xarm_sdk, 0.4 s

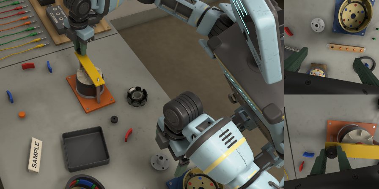R 572 -440 155, 0 0 -100, -40 92 -1, 25. L 486 112 218, 1 -1 -100, 0 100 -1, 110. Base. Camera 810 479 1029, -32 -56 -76, -91 40 9
right.set_servo_cartesian([571.9, -440.1, 155.0, -179.7, 0.1, -156.3])
right.set_gripper_position(193)
left.set_servo_cartesian([486.2, 111.6, 217.5, -179.7, 0.4, -180.0])
left.set_gripper_position(850)
base.move(0.0, 0.0, 0.0)

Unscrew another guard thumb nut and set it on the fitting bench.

right.set_servo_cartesian([572.5, -439.0, 155.0, -179.9, -0.5, -100.8])
right.set_gripper_position(0)
left.set_servo_cartesian([486.4, 111.9, 217.7, -179.7, 0.4, -180.0])
